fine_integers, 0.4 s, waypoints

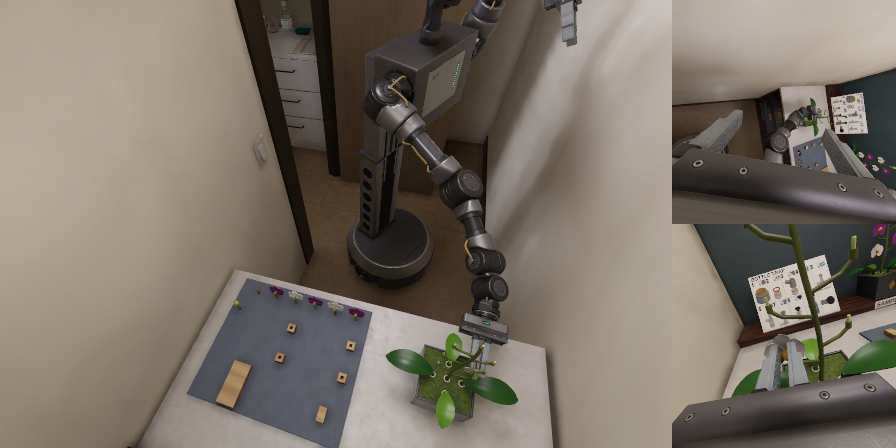R 731 -644 222, 41 -90 -16, -91 -41 -3, 11. L 459 -58 731, 56 -31 -77, 8 -90 43, 110. Base. Camera 656 -996 1096, -46 39 -80, 70 71 -6
73065,-64399,22237,16433,-10980,14335,1106,45915,-5793,73106,26154,2899,7733,11000,0,0,0

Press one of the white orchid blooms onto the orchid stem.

73005,-64222,22033,16539,-11153,14143,2581,45891,-5740,73105,26148,2900,7735,11000,0,0,4
